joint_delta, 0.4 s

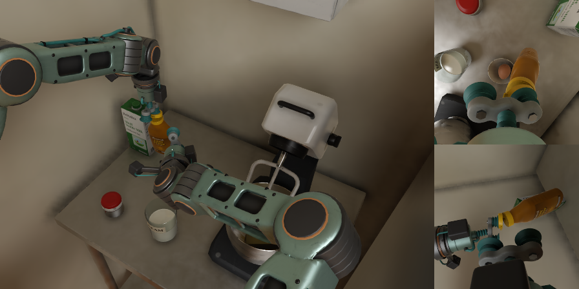R joints 109 9 62 103 12 46 28, 618 118 322, 78 57 -27, -10 -31 -95, 40. L joints 128 2 8 66 16 -63 -89, 673 241 311, -2 0 -100, 98 20 -2, 0. Torso joints 830. Camera 128 -287 967, 60 35 -72, 52 -86 1

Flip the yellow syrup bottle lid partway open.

R527520523525565468530500 L457508451493428518388500
